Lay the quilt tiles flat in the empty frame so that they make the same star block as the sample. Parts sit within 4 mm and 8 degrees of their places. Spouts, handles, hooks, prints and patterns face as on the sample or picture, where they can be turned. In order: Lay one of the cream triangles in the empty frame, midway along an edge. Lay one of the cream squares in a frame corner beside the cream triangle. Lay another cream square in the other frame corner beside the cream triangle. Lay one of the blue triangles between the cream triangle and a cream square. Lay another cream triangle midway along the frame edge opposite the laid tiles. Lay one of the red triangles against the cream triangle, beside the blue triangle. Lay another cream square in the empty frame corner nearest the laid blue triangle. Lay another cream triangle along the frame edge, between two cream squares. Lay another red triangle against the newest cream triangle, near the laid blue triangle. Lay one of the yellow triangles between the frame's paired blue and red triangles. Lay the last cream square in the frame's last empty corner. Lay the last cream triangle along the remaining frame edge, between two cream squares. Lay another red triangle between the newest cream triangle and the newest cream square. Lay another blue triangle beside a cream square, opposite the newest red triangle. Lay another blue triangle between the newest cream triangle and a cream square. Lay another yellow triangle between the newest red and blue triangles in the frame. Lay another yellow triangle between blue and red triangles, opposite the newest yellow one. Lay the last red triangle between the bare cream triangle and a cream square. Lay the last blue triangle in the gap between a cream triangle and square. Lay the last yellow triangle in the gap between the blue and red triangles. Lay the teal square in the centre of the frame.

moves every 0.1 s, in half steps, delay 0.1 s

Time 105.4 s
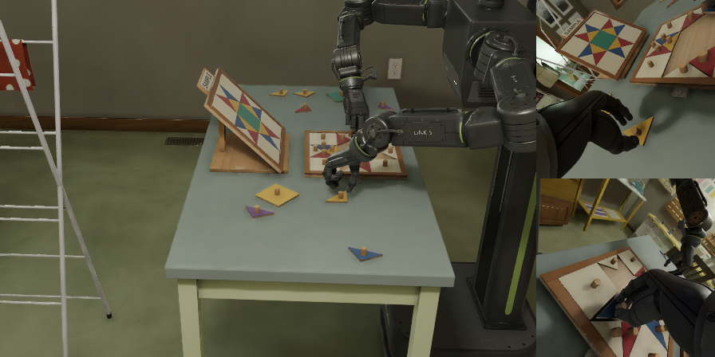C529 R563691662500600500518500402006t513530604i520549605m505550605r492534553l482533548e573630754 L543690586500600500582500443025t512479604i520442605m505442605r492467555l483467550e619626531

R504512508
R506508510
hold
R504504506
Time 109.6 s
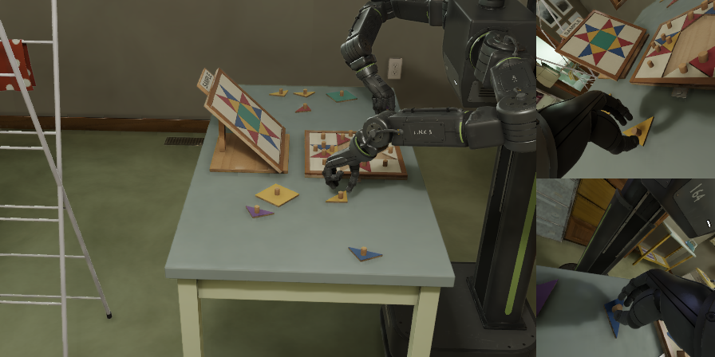C529 R585694700500600500573500432012t513528605i520553605m505552605r492534555l482533550e597631777 L543690586500600500582500443025t512479604i520442605m505442605r492467555l483467550e619626531

R502508500t500505500i500496500m500495500
Rt500505500i500496500m500495500
Rt500501500i499500500m500499500
Rt500503499i499500500m500500499r499500499
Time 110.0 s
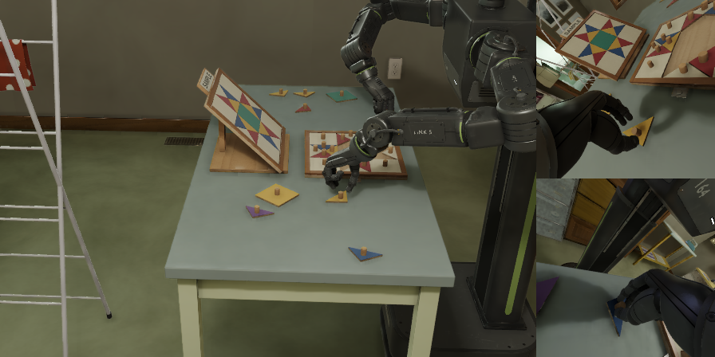C529 R585695699500600500573500432005t513530605i520550606m505547606r492534555l482533550e596632777 L543690586500600500582500443025t512479604i520442605m505442605r492467555l483467550e619626531

Rl501501499
Ri500499499r500500498
Rt500502499i500498499l500500498
hold
hold
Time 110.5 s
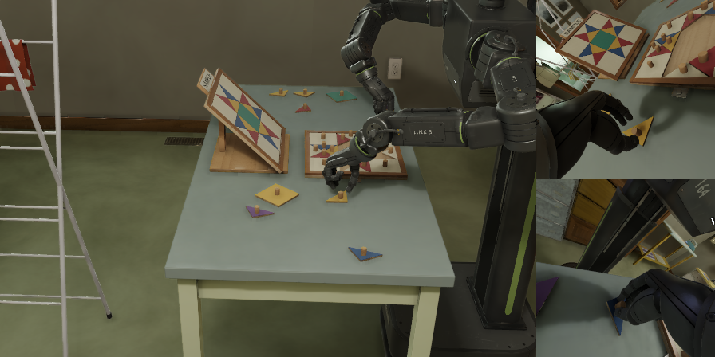C529 R585695699500600500573500432006t513531605i520551605m505548605r492534553l482533548e596632777 L543690586500600500582500443025t512479604i520442605m505442605r492467555l483467550e619626531

hold
R502498502
R502492502
R502478502
R500462498e500474504
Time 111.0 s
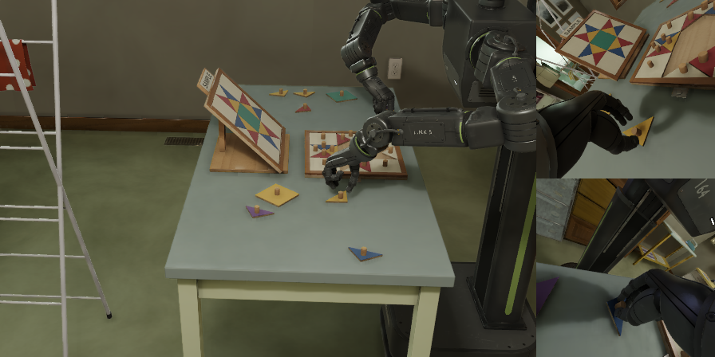C529 R585695700500600500573500432006t513531605i520551605m505548605r492534553l482533548e597631777 L543690586500600500582500443025t512479604i520442605m505442605r492467555l483467550e619626531

R494450482500508500500e490474496
R484448464500516500500e478474488
R471462436500528500500e456484468
R459478410500538500500
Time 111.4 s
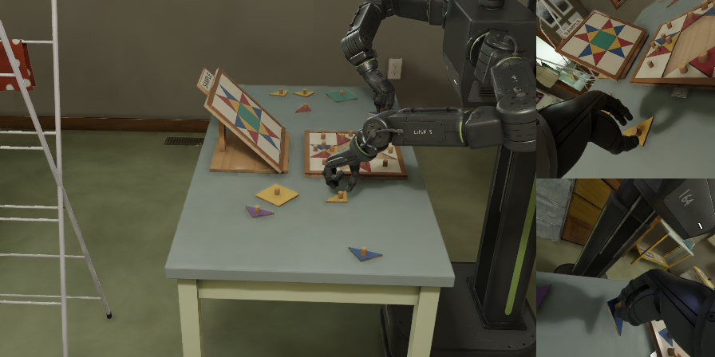C529 R584688697500600500571500429006t513531605i520551605m505548605r492534553l482533548e596628777 L543690586500600500582500443025t512479604i520442605m505442605r492467555l483467550e619626531

R451494389500548500500
R443500373500554500500
R438500363498560500500e415492415
R436500357498562502500
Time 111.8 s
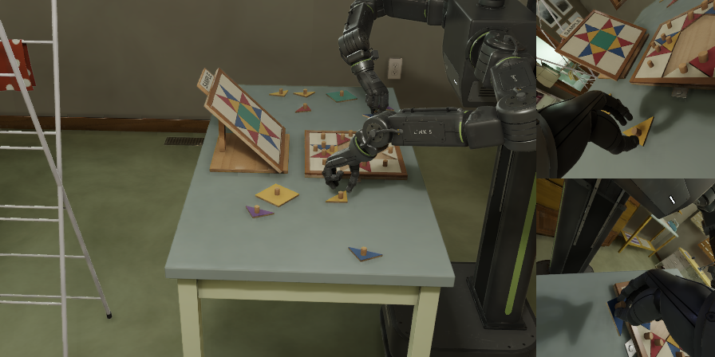C529 R576685682500600501553501415006t513531605i520551605m505548605r492534553l482533548e585627769 L543690586500600500582500443025t512479604i520442605m505442605r492467555l483467550e619625531

R436500355496562502500
R436502355496562502500
R436502355496562502500e433480379
R436500357498562502500e441482375
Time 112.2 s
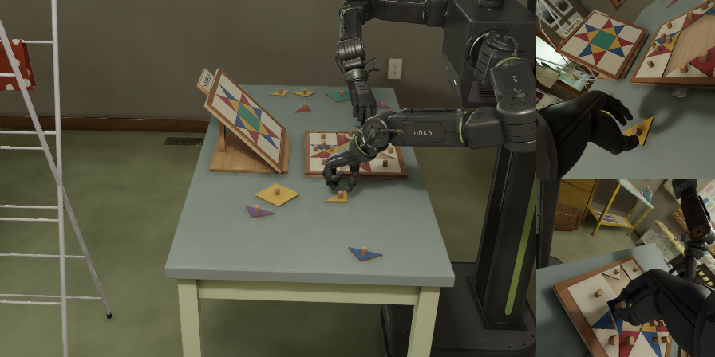C529 R566685660500600501522501402006t513531605i520551605m505548605r492534553l482533548e571626752 L543690586500600500582500443025t512479604i520442605m505442605r492467555l483467550e619626531

R440500365498560502500e453486377
R447502379498556502500
R457508400496548502500
R465514422498538502500
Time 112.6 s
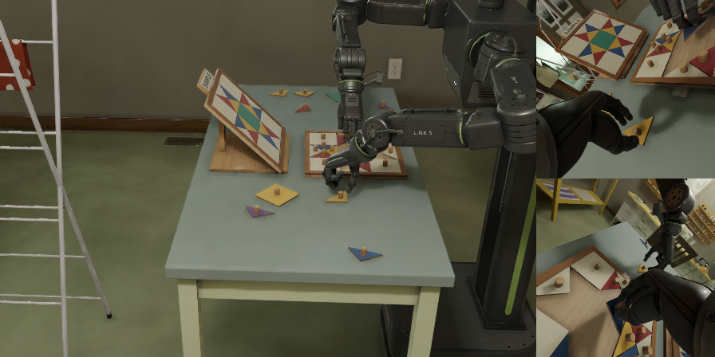C529 R555685636501600501487502401006t513531605i520551605m505548605r492534553l482533548e562624729 L543690586500600500582500443025t512479604i520442605m505442605r492467555l483467550e619626531

R477524448498526502500
R486528470498516502500
R494526486
R498520496
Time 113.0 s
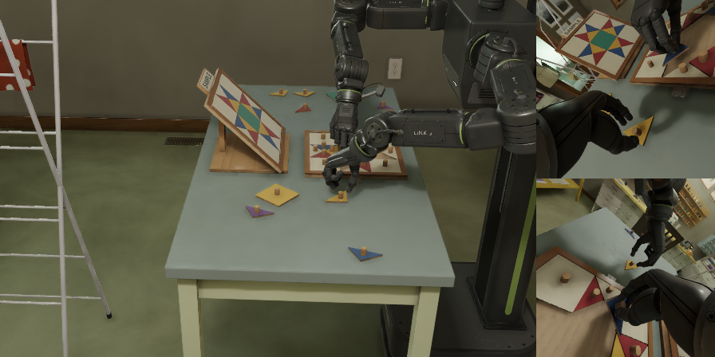C529 R551688627501600501473501404006t513531605i520551605m505548605r492534553l482533548e561627722 L543690586500600500582500443025t512479604i520442605m505442605r492467555l483467550e619626531

hold
hold
hold
hold
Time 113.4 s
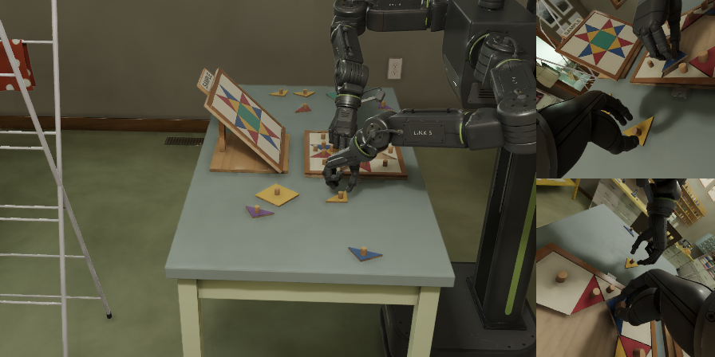C529 R550690627500600500472500404006t513531605i520551605m505548605r492534553l482533548e561628722 L543690586500600500582500443025t512479604i520442605m505442605r492467555l483467550e619626531

R502504500 L502510502t500496500i500503500m500503500
R502508500 L502518504t500494500i500505500m500505500
R504514500 L502524504i500505500
R502516500 L502524502t500495500i500506500m500505500
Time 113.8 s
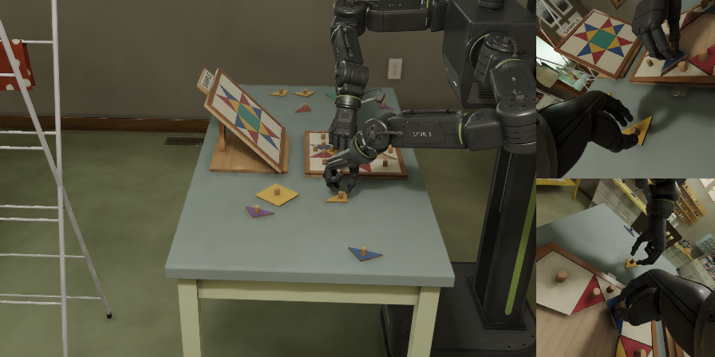C529 R550691627500600500472500404006t513531605i520551605m505548605r492534553l482533548e561629722 L543692586500600500582500443016t512475605i520447605m505446605r492467555l483467550e619626531

R500514498 L500518502t500496500i500506500m500505500
R498510496 L502514502t500496500i500506500m500505500
R498506496 L502508502t500495500i500506500m500505500
R498504496 Lt500497500i500506500m500505500
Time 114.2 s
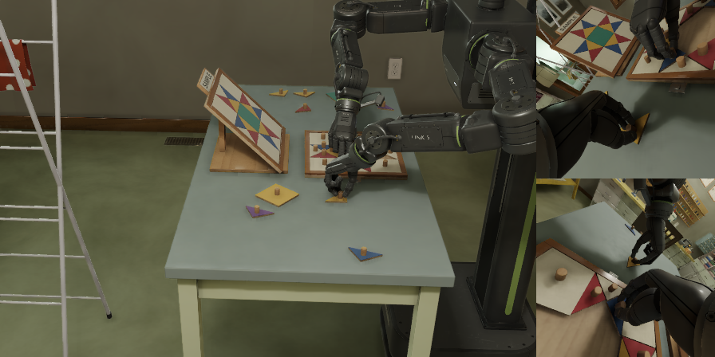C529 R550693626500600500472500404006t513531605i520551605m505548605r492534553l482533548e561630721 L542695586500600500582500443007t512471605i520452606m505451605r492467555l483467550e618627531

R500504496 Lt500497499i499502499m500501499
R500504498 Lr500499499l500500499
Lt501497499r500499498
hold
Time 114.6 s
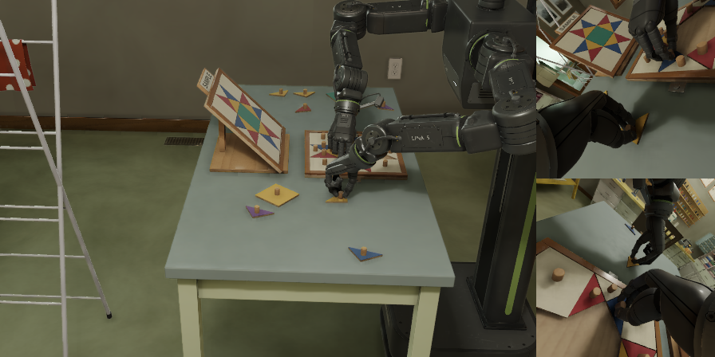C529 R550693625500600500472500404006t513531605i520551605m505548605r492534553l482533548e561630720 L543695586500600500582500443006t512471605i520453606m505451605r492466554l482467549e618627531

R502502502
hold
hold
Rt500501500i500499500 L502498502
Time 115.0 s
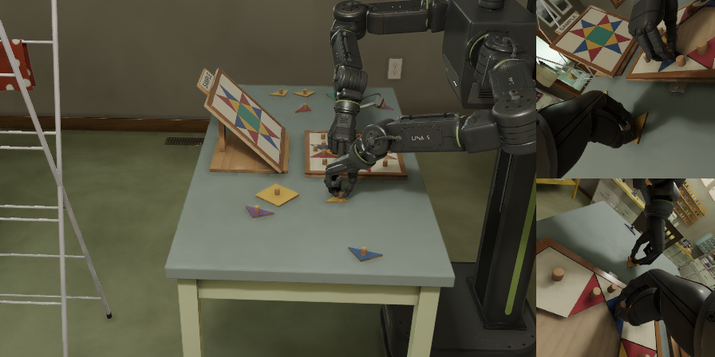C529 R550693625500600500472500404006t513531605i520551605m505548605r492534553l482533548e561630720 L543695586500600500582500443006t513471605i520453606m505451605r492466553l482467549e618627531

R502504502t500499500i500500501 L502492502
Ri500501500m500501500 L502476502
Rt500498500i500502500m500502500 L502460502
R502500502t500498500i500503499m500503500 L504450508500504500500
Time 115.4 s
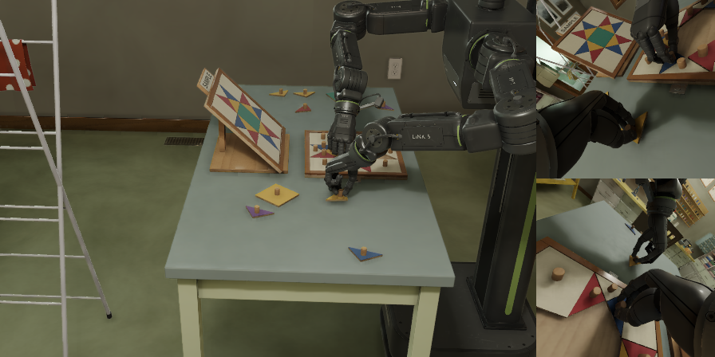C529 R550694626500600500472500404008t513529605i520552605m505548605r492534553l482533548e561630720 L543692586500600500582500443006t513471605i520453606m505451605r492466553l482467549e619626531

R502494502t500497500i500503500m500504500 L506446514500508500500
R502478502t500492500i500507500m500508500r500500501l500500501 L508460522500512500500
R502464504i500505500r500500502 L510478530500514500500
R496458520500508500500i500502500m500505500e500462516 L512492538500518500500
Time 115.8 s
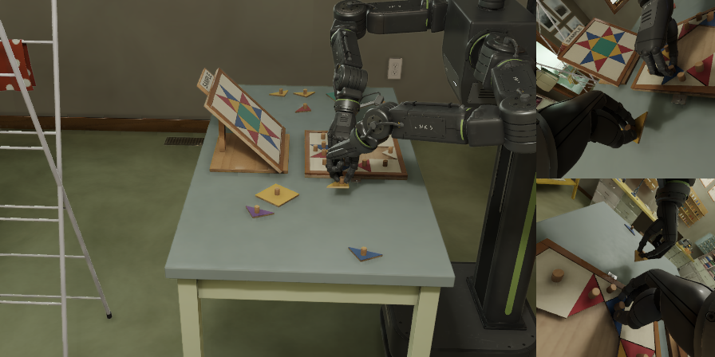C529 R550691626500600500472500404021t513523605i520558605m505556605r492534554l482533548e560629721 L543685589500600500579500439006t513471605i520453606m505451605r492466553l482467549e620626531

R490462542500518500500l501500501e504468540 L514498542500522500500
R481474572500532500500e509474562 L515500546500524500500
R473486600500544500500 L517500548500524500500e472494502
R465496624500556500500l500500501 L517502548500524500500e472496504
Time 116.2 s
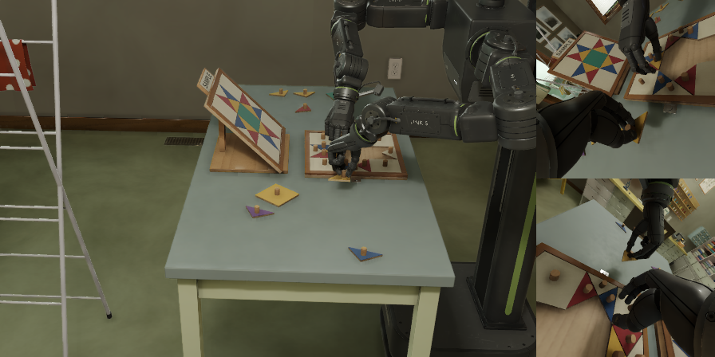C529 R547686635500600500459500409024t513521605i520557605m505557605r492534555l482533549e562625729 L545685595500600500571500430006t513471605i520453606m505451605r492466553l482467549e616625532

R462498640500566500500 L517500548500524500500t499497499i500501500l500499499e470492504
R458500650500570500500 L517502548500524500500e468492504
R458502656500572500500 L515500546500524500500e468494508
R456502659502574500500 L517500546502524500500e468494508
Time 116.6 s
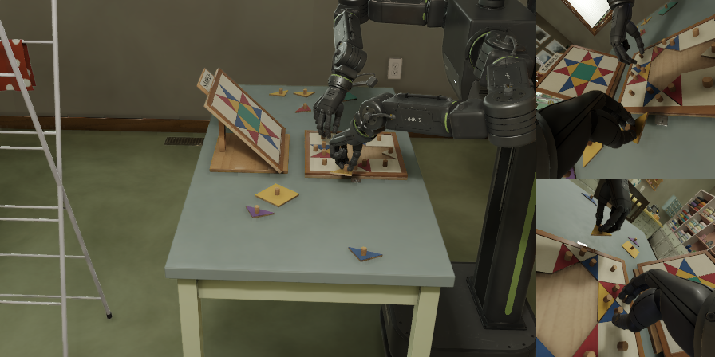C529 R540685657500600499429500430024t513521605i520557605m505557605r492534555l482533550e568625747 L548685603500600500561500421006t512470604i520453606m506451605r492466553l482466548e611624533

R456502659502574500500 L517500546502524500500e468494510
R456502659502574500500 L517500546500524500500e466490512
R456502659502574502500 L517502548500524500500
R456502661502574502500 L515502548500524500500
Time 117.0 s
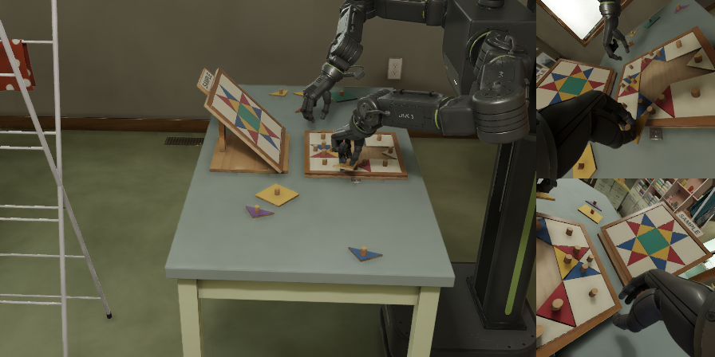C529 R533685682500600499407500463024t513521605i520557605m505557605r492534555l482533550e578626762 L550685610500600500550500414006t512470604i520453606m506451605r492466553l482466548e606622534

R456502661502574500500 L517502548500524500500
R456500661502574500500 L517502546500524500500
R456502659502572500500 L517500546500524500500
R456502659502572500500e544498538 L517500546502524500500
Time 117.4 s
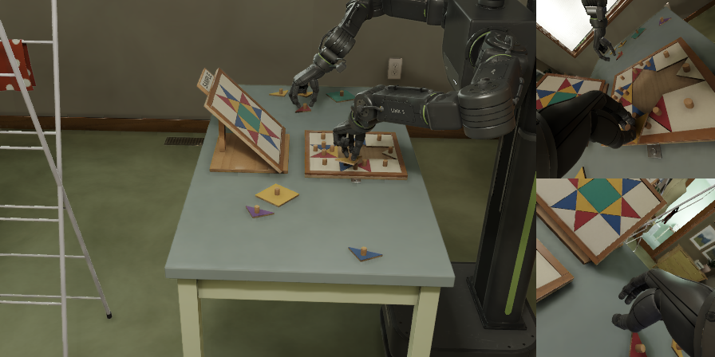C529 R526685707500600500400500502024t513521605i520557605m505557605r492534555l482533550e587626771 L552685617500600500538500408006t512470604i520453606m506451605r492466553l482466548e600622537

R456502659500574500500e536492530 L515502546502524500500
R456500659500574500500 L515502546500524500500e456492522
R456500657502574500500 L514502544500524500500e454488527
R458500648502570500500 L514500542500524502500t501498499
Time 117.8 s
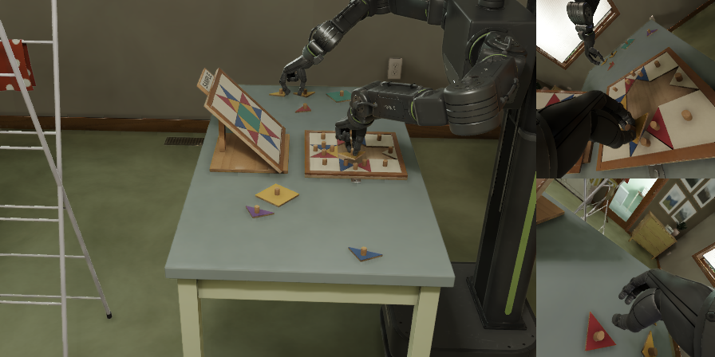C529 R519685732500600499409500541024t513521605i520557605m505557605r492534555l482533550e593625776 L554685624500600500526500403006t512470604i520453606m506451605r492466553l482466548e594621540

R462504634502564500500 L514502538502522502500
R469510612502554502500 L512508532502518500500
R477518586502544502500 L510516524500514500500
R485522558502530500500 L508524516500510500500
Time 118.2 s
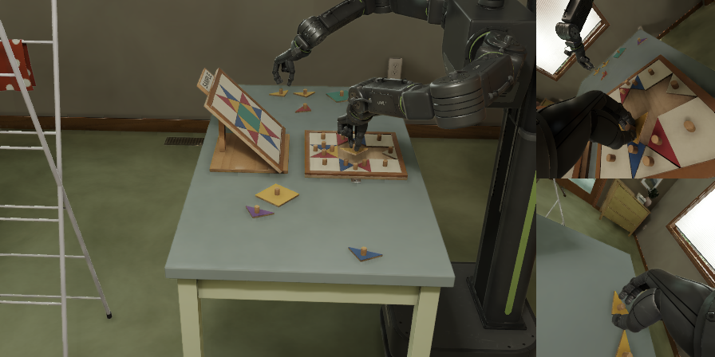C529 R514686749500600500424500565024t513521605i520557605m505557605r492534555l482533550e594625776 L556685629500600500516500401006t513471604i520453606m506451605r492466553l482466548e590620542

R490522534500520500500 L506528510
R496518516 L504526504
R500514506 L502518502
L502512500
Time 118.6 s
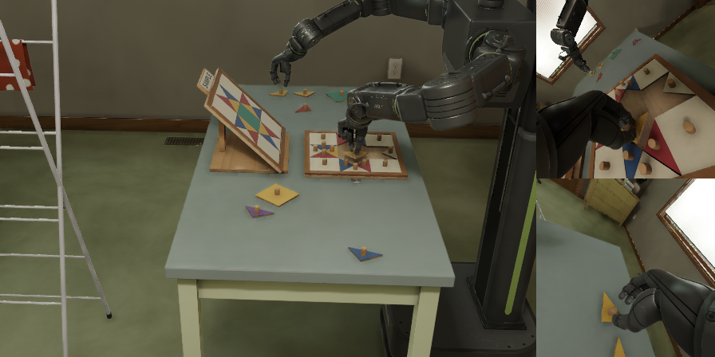C529 R512689755500600500432500573024t513521605i520557605m505557605r492534555l482533550e593627775 L556689631500600500513500401006t513471604i520453606m506451605r492466553l482466548e587621544

R502506500 L502506500
hold
hold
hold
hold
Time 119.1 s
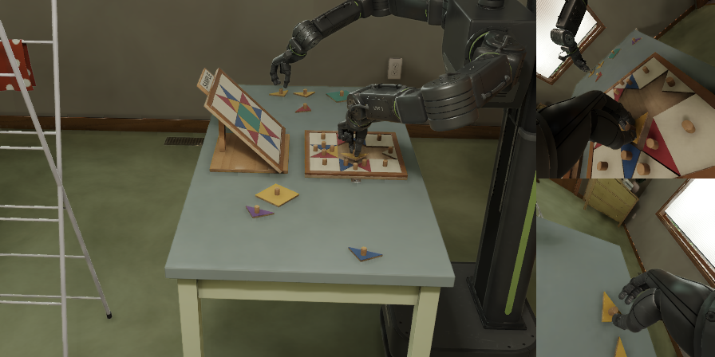C529 R512690755500600500432500573024t513521605i520557605m505557605r492534555l482533550e593628775 L556690631500600500513500401006t513471604i520453606m506451605r492466553l482466548e587622544

hold
R502500498
L502502498
hold
R502500498
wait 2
R502512500t500506500i500495500m500496500 L502506500500504500500
R502520500 L502510500500506500500
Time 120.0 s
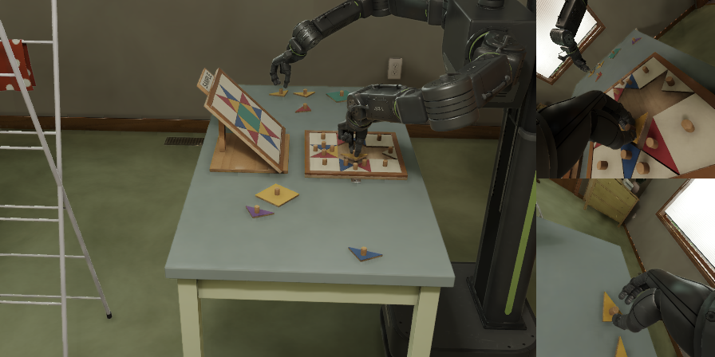C529 R512690755500600500432500573022t513522605i520557605m505557605r492534555l482533550e593628775 L556690631500600500512500401006t513471604i520453606m506451605r492466553l482466548e587622544

R502528500i500495500m500496500 L502514500
R502528500t500505500i500495500m500496500 L500516500
R502522500t500505500i500495500m500496500 L500514496
R502514500t500505500i500495500m500496500 L500512494
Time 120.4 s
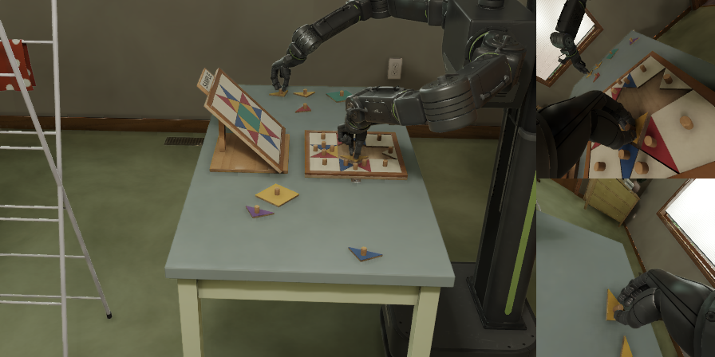C529 R512694755500600500432500573011t513528605i520551606m505552605r492534555l482533550e592629775 L556692631500600500510500401006t513471604i520453606m506451605r492466553l482466548e586622545

R502508500t500505500i500494500m500495500 L500508492
Rt500501500i500494500
Rt500503498i499499499m500500499l500500499 L502504496
Rr500500499 L502504498
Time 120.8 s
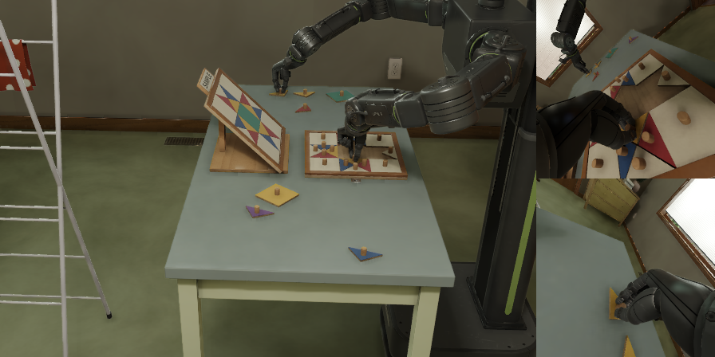C529 R512695755500600500432500573005t513529605i521546606m505549606r492534555l482533550e592630775 L556693630500600500510500400006t513471604i520453606m506451605r492466553l482466548e587623544

Rt500504499r500500498l500500498
hold
hold
R502498498 L502504500t500499500
